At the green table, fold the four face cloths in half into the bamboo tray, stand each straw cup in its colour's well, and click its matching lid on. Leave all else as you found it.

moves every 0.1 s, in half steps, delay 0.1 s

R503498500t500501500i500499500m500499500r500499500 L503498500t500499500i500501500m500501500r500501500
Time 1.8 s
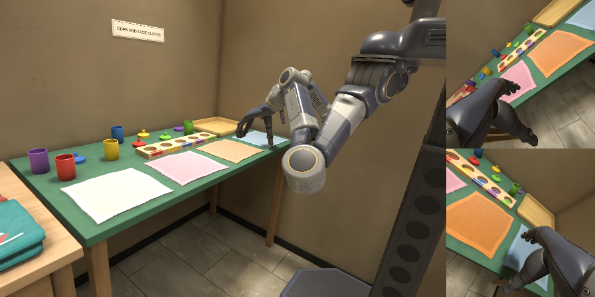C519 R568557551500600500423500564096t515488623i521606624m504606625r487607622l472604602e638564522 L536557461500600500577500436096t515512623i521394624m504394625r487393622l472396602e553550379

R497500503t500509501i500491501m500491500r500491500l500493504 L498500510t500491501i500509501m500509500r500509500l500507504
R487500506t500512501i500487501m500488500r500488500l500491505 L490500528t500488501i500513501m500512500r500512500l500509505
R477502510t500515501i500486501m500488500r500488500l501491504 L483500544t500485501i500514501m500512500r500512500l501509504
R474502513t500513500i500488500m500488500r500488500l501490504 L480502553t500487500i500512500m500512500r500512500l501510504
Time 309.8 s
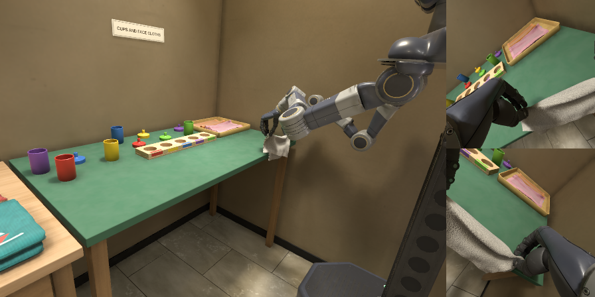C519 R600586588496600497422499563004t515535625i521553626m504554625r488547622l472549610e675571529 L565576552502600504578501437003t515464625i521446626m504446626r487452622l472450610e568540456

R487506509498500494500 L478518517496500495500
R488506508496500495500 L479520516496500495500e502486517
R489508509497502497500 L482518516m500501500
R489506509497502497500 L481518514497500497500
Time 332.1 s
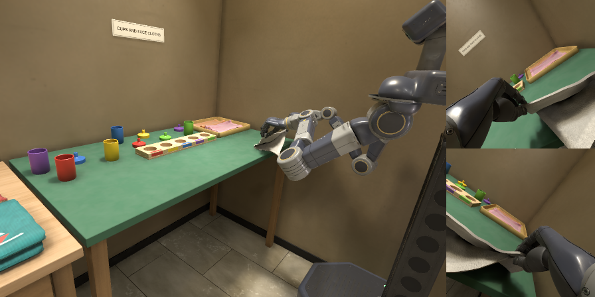C519 R597575589459587527432452556000t515538626i521554626m504550627r488547622l472549610e676596526 L561575547465587534568549445000t514459625i522445627m502451627r488453622l472451609e568570447

R488474511492500488500 L489474509491500489500e486466523
R489476509491500489500 L491476508491500489500
R491478508492500491500 L492478507492500491500
R492482507493500492500 L494482505495500491500
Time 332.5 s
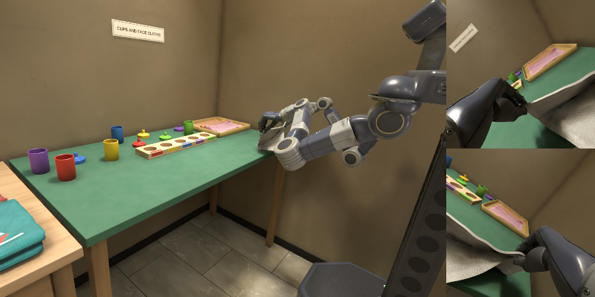C519 R595570591467592521429461558000t515538626i521554626m504550627r488547622l472549610e669591535 L559570549472592527572539442000t514459625i522445627m502451627r488453622l472451609e566564452

R494484505495500494500 L494484502496500493500
L496492501
L500496500
hold
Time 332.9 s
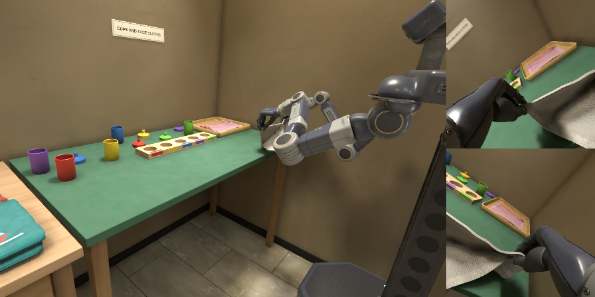C519 R594568592470594518427466560000t515538626i521554626m504550627r488547622l472549610e666589538 L558568549476594525573534441000t514459625i522445627m502451627r488453622l472451609e565562453

hold
hold
hold
hold
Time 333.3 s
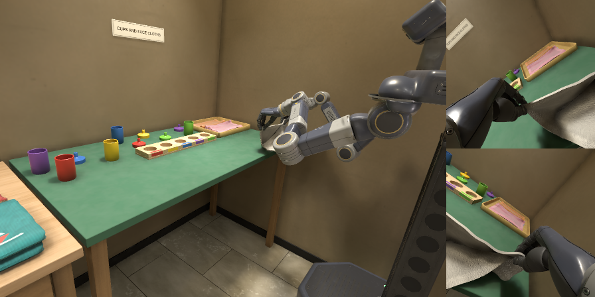C519 R594568592470594518427466560000t515538626i521554626m504550627r488547622l472549610e666589538 L558568550476594525573534441000t514459625i522445627m502451627r488453622l472451609e565562453

hold
hold
hold
hold
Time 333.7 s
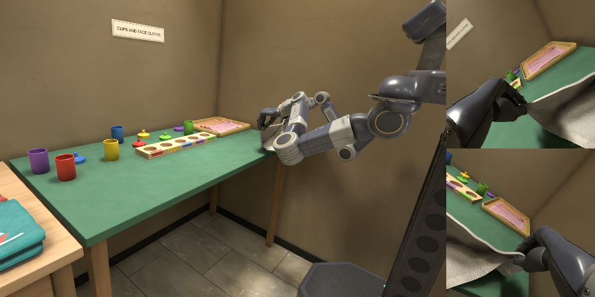C519 R594568592470594518427466560000t515538626i521554626m504550627r488547622l472549610e666589538 L558568550476594525573534441000t514459625i522445627m502451627r488453622l472451609e565562453

hold
hold
hold
hold
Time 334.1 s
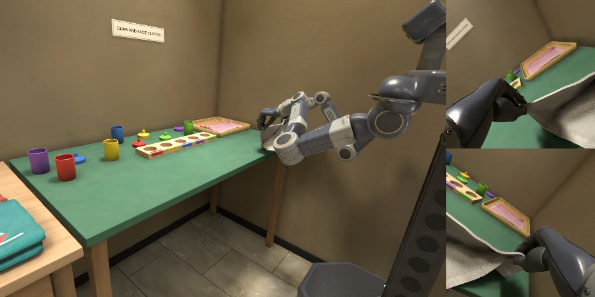C519 R594568592470594518427466560000t515538626i521554626m504550627r488547622l472549610e666589538 L558568550476594525573534441000t514459625i522445627m502451627r488453622l472451609e565562453

R499494498499500498500t505541478i498477489m501486492
R499488498497500497500t504534484i499481492m500488494
R498486501498500494500t502526489i499486494m501490495
R498486501496500493500t501519493i500489496m503494497
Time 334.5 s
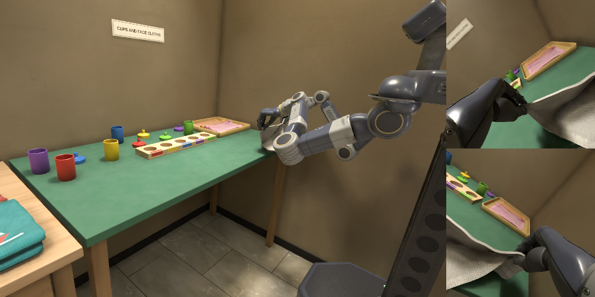C519 R593567592471594517427467560000t515539625i520554626m502548626r488547622l472549610e665588539 L558568550476594525573534441000t514459625i522445627m502451627r488453622l472451609e565562453

R497484500495500494500t501516495i501490497m503495498
R497486500495500494500t500513496i499492497m501495498
R498488501495500494500t499511497m500496498
R498488501496500495500t499510497i499494498
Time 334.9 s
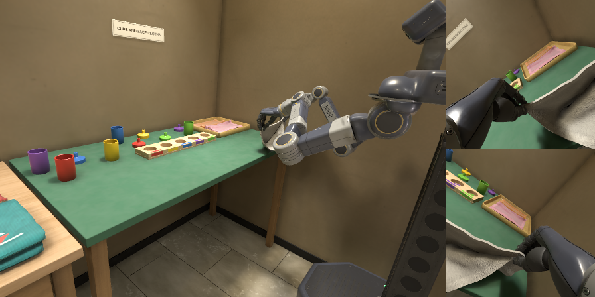C519 R593564593477596513425474561000t517538626i521555627m504549627r488546622l472549610e661583544 L558568550476594525573534441000t514459625i522445627m502451627r488453622l472451609e565562453

Rt499509497
Rt499508498i500494498
hold
Rt499508498m501497498
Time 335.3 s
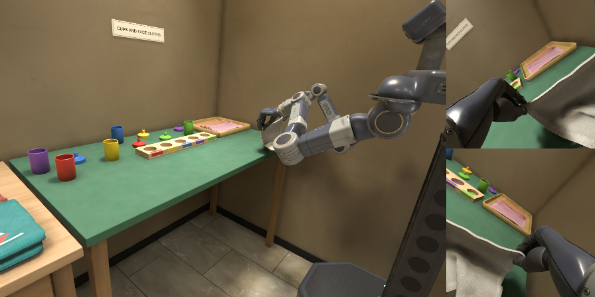C519 R593563593478597512425476561000t517538626i521555627m503549627r488546622l472549610e660582545 L558568550476594525573534441000t514459625i522445627m502451627r488453622l472451609e565562453

Ri499495498
Rt498507498
R500498497
hold
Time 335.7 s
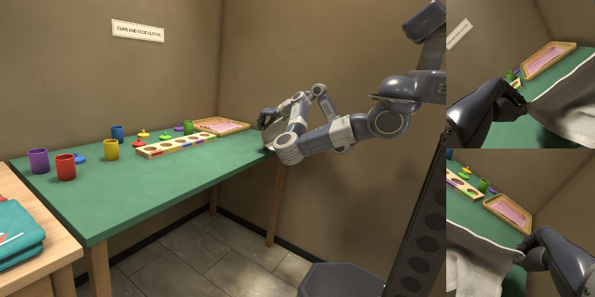C519 R593563593478597512425476561000t517539626i521556627m504550627r488546622l472549610e660582545 L558568550476594525573534441000t514459625i522445627m502451627r488453622l472451609e565562453

Rt498506498
hold
Rt499508497i500493498 Lt506460478i497524488m503513492
R505494496501500502500t499512496i499491497m500495497 L505492496t504467484i497520491m503511494
R509490495504500505500t499517495i499489497m500494497 L507486496501500502500t504472488i498518493m502509495
R513486494505500506500t499517494 L509482495503500503500t502475490i497515494m500509495
R513484494505500506500m501494497 L510478494504500505500t501478491i494513495m498509495
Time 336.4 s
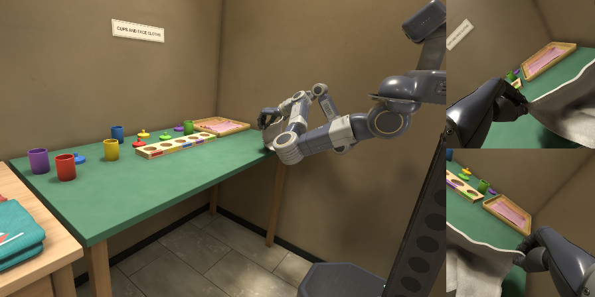C519 R593562593477596513425474561000t517538626i521555627m503549626r488546622l472549610e661582544 L559567549476594526573535441000t517459626i526446626m507450627r488453622l472451609e565562453

R513482494507500508500i499490496 L512476492504500505500t501480493i495511496m501508496
R515482493508500509500 L513474494504500505500t502481493
R516480491508500509500 L513472494502500506500t502482493i498512495m501507496
R516480491507500508500 L515472493502500506500t502483494i497511496
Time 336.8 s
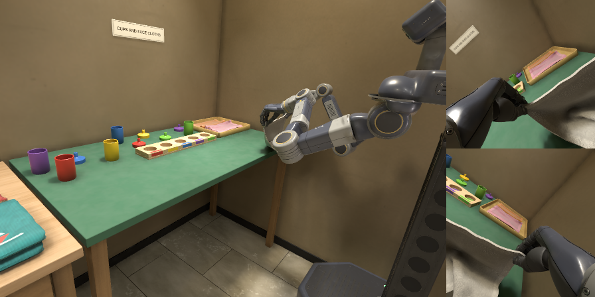C519 R596558592471594518427467560000t517539625i522555627m503549626r488546622l472549610e662584543 L561562548473592528572539442000t515459626i523445627m504450627r488453622l472451609e565561454

R516480491505500509500 L515472493505500506500e494488502
R516480491505500509500 L512474492505500506500t502484494i498511496
R513482491507500508500 L510476494504500505500
R512484492507500508500 L510478494503500503500
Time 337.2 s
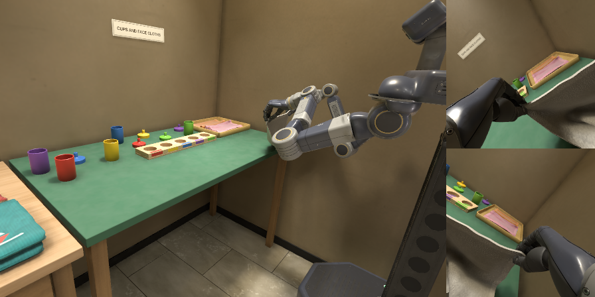C519 R599554591465591522429459558000t517539625i522555627m503549626r488546622l472549610e664586542 L563556547468590531570544443000t515459625i521445627m504450627r488453622l472451609e564558455

R510486494505500506500 L510480494503500503500t501484495
R509490495504500505500 L509484495503500503500
R506492498 L505490496
R503496497 Lt501485495
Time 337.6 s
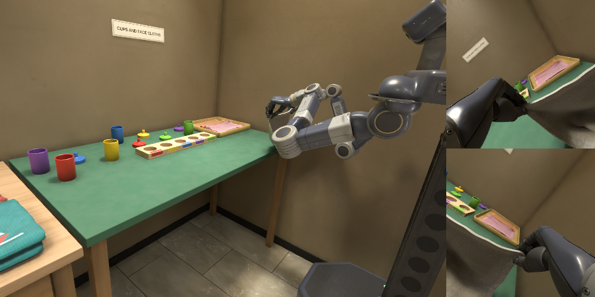C519 R601551590461588526432453556000t517539625i522555627m503549626r488546622l472549610e666587541 L565551547466588533569547444000t515458625i522444627m504449627r488453622l472451609e564557457

hold
hold
hold
hold
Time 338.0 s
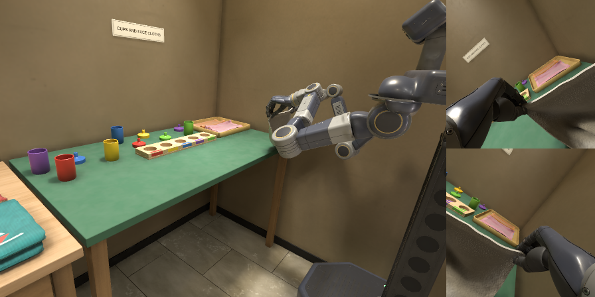C519 R601551590461588526432453556000t517539625i522555627m503549626r488546622l472549610e666587541 L565551546466588533569547444000t515458626i522444627m504449627r488453622l472451609e564557457

L502500499
R502496499 L502496499
R502486499e504488505 L502486499e499486498
R502472499e504474502 L500472497e497472497
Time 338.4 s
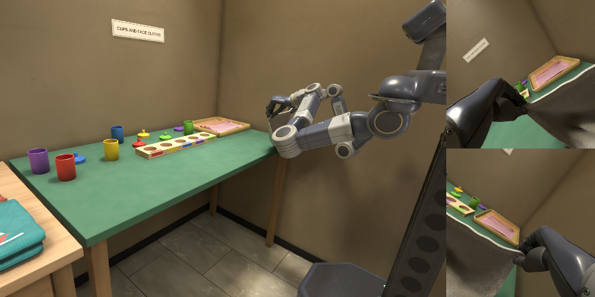C519 R601551590461588526432453556000t517539625i522555627m503549626r488546622l472549610e666587541 L565551547466588533569547444000t515458626i522444627m504449627r488453622l472451609e564557457

R500458497e500460500 L500458497e499460498
R500448497e495452504 L502448496e498454501
R500446497e495452507 L502446499e500452503
R502452499e498456504 L502452499e498456501
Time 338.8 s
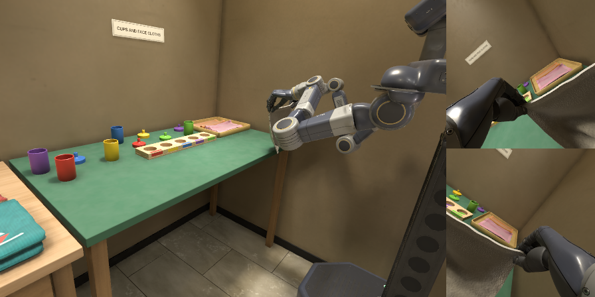C519 R601541590461588526432453556000t517539625i522555627m503549626r488546622l472549610e665576542 L565541546466588533569547444000t515458626i522444627m504449627r488453622l472451609e564546457

R502458499e500460500 L502458499e500460500
R500460497e500462497 L500460497e500462497
R500458497e500460497 L500460497e500462497
R503460497e503462497 L500462497e500462497
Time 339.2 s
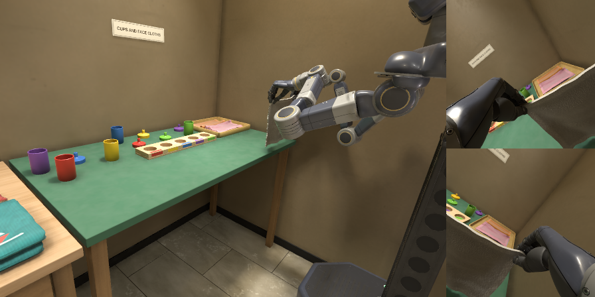C519 R601531590461588526432453556000t517539625i522555627m503549626r488546622l472549610e665567542 L565532547466588533569547444000t515458626i522444627m504449627r488453622l472451609e564536457

R503470497e506468492 L502470499e500468494
Le500484494
hold
hold
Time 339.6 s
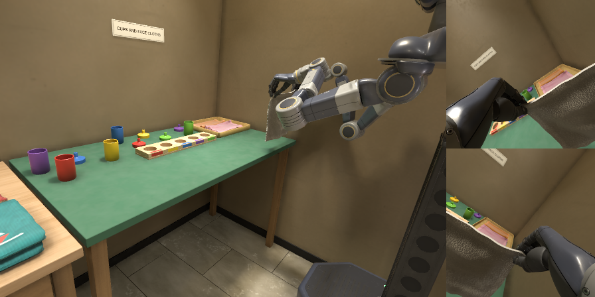C519 R601526590461588526432453556000t517539625i522555627m503549626r488546622l472549610e666562541 L565527547466588533569547444000t515458626i522444627m504449627r488453622l472451609e564532456

hold
hold
hold
hold
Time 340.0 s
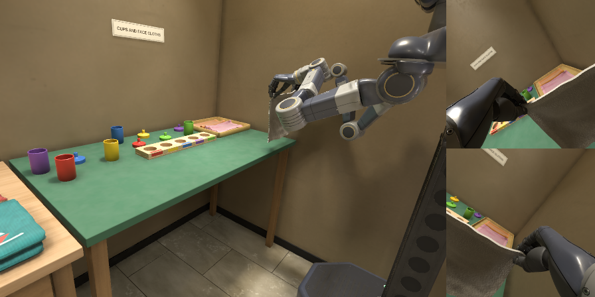C519 R601527590461588526432453556000t517539625i522555627m503549626r488546622l472549610e666562541 L565527547466588533569547444000t515458626i522444627m504449627r488453622l472451609e564532456

hold
hold
hold
hold
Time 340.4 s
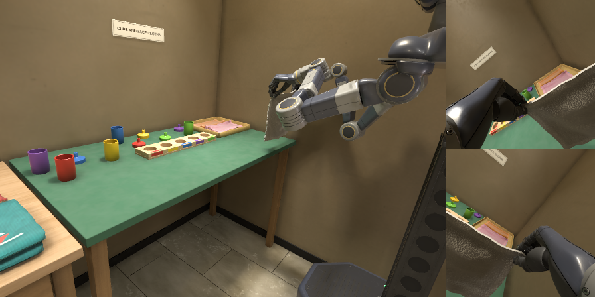C519 R601527590461588526432453556000t517539625i522555627m503549626r488546622l472549610e666562541 L565527547466588533569547444000t515458626i522444627m504449627r488453622l472451609e564532457

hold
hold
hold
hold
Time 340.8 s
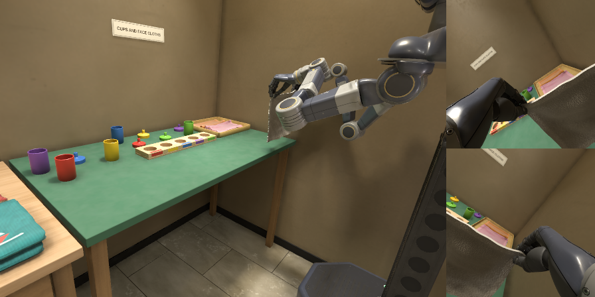C519 R601527590461588526432453556000t517539625i522555627m503549626r488546622l472549610e666562541 L565527547466588533569547444000t515458626i522444627m504449627r488453622l472451609e564532457

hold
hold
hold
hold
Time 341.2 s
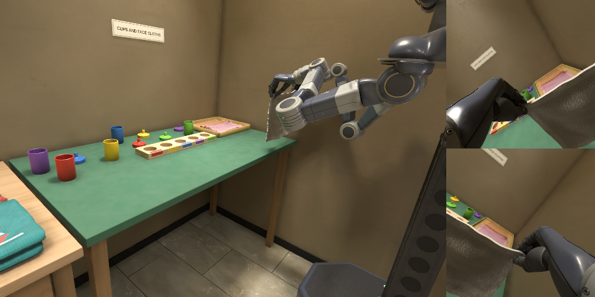C519 R601527590461588526432453556000t517539625i522555627m503549626r488546622l472549610e666562541 L565527547466588533569547444000t515458626i522444627m504449627r488453622l472451609e564532457

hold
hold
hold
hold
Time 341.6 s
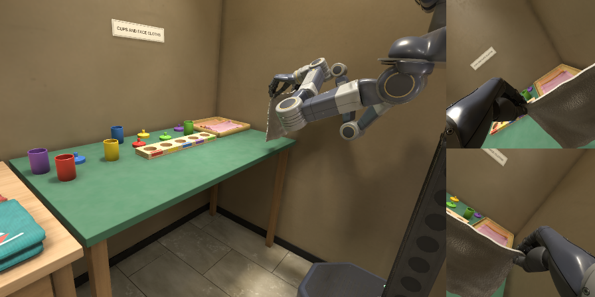C519 R601527590461588526432453556000t517539625i522555627m503549626r488546622l472549610e666562541 L565527547466588533569547444000t515458626i522444627m504449627r488453622l472451609e564532457

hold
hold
B501500500
B505499500
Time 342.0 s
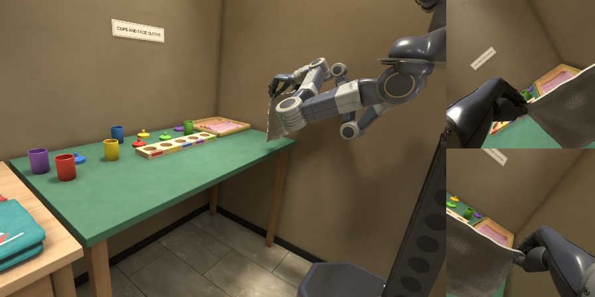C519 R601527590461588526432453556000t517539625i522555627m503549626r488546622l472549610e666562541 L565527547466588533569547444000t515458626i522444627m504449627r488453622l472451609e564532457

L500498497 B513499500
B521498500
B529497500
B536496500
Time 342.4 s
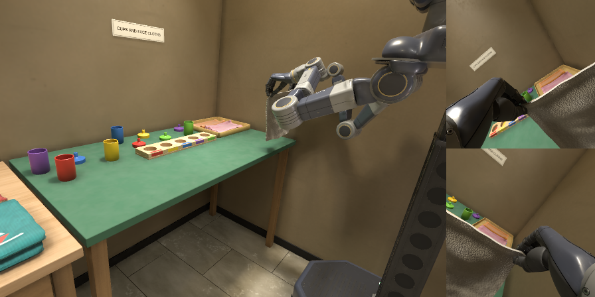C519 R597526594461588526432453556000t517539625i522555627m503549626r488546622l472549610e662562545 L561526551466588533569547444000t515458626i522444627m504449627r488453622l472451609e560532460

B542496499
B546495499
L503498497 B550495500
B553495500
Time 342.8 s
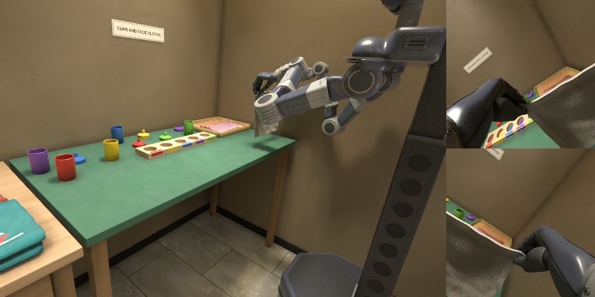C519 R581527610461588526432453556000t517539625i522555627m503549626r488546622l472549610e646562561 L545527567466588533569547444000t515458626i522444627m504449627r488453622l472451609e544532477

B554495499
B554494499
B553494500
B551495500
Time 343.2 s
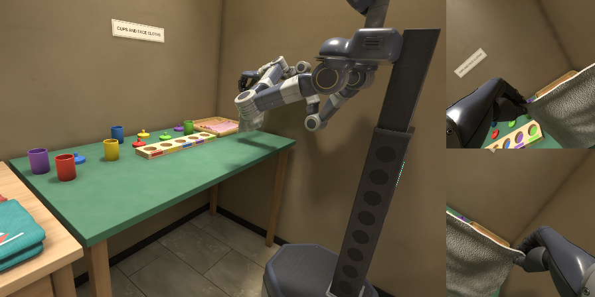C519 R566527625461588526432453556000t517539625i522555627m503549626r488546622l472549610e633562574 L530527583467588533569547444000t515458626i522444627m504449627r488453622l472451609e531532490

B548495500
B544496500
B538496500
R502496496 B531497499
